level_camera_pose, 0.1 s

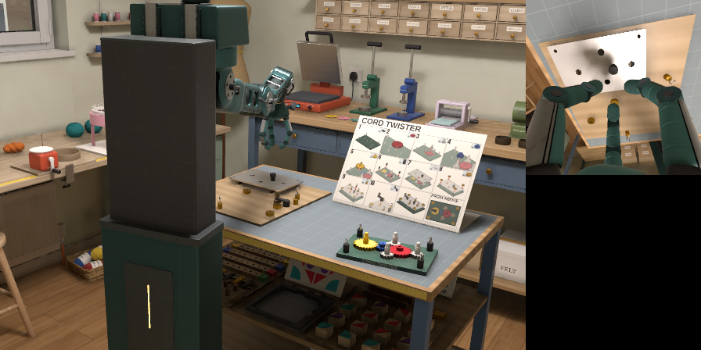R 49 494 1977, 1 100 0, 23 0 -97, 35, tips 0 -25 152, 22 13 152, -23 13 153. Base. Camera 651, 1 29 96, 100 -2 0
R512624744501600500523500403035t500500500i500500500m500500500 B500500500

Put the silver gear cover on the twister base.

R512628744
